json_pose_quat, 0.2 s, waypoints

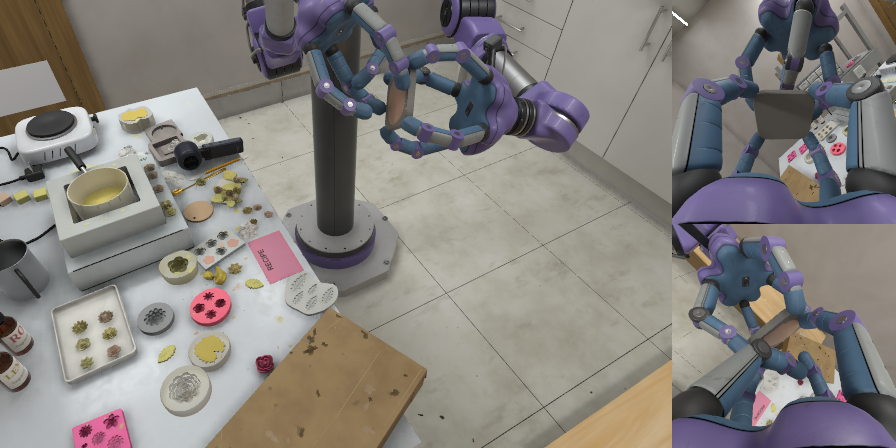R 689 -107 402, 69 43 -58, 42 -89 -17, 0, tips 0 29 138, 43 -1 181, 0 47 179, -43 -1 181. L 701 -82 389, -11 -96 24, -99 12 2, 99, tips 0 59 178, 60 0 178, 0 -59 178, -58 0 178. Camera 1259 -336 765, -66 18 -73, 26 97 0
{"right": {"position": [0.689, -0.107, 0.402], "rotation": [0.174, -0.876, -0.154, -0.424], "gripper": 0.000, "thumb": [0.000, 0.029, 0.138], "index": [0.043, -0.001, 0.181], "middle": [0.000, 0.047, 0.179], "ring": [-0.043, -0.001, 0.181]}, "left": {"position": [0.701, -0.082, 0.389], "rotation": [0.594, 0.414, -0.457, 0.518], "gripper": 0.099, "thumb": [0.000, 0.059, 0.178], "index": [0.060, 0.000, 0.178], "middle": [0.000, -0.059, 0.178], "ring": [-0.058, 0.000, 0.178]}}

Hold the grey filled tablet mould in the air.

{"right": {"gripper": 0.007, "thumb": [0.000, 0.013, 0.159], "index": [0.050, -0.001, 0.180], "middle": [0.000, 0.040, 0.179], "ring": [-0.050, -0.001, 0.180]}, "left": {"position": [0.701, -0.082, 0.388], "gripper": 0.084, "thumb": [0.000, 0.052, 0.177], "index": [0.049, 0.000, 0.176], "middle": [0.001, -0.049, 0.177], "ring": [-0.050, 0.000, 0.176]}}
